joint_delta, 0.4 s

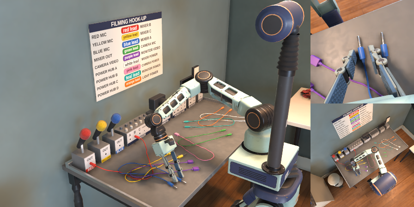R joints 21 77 73 106 -50 75 -103, 314 238 25, -50 5 -86, 9 100 0, 32. Torso joints 332. Base. Camera -361 1251 899, 57 -73 -39, -79 -61 -3

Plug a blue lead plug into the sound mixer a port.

R498502497496499500497490
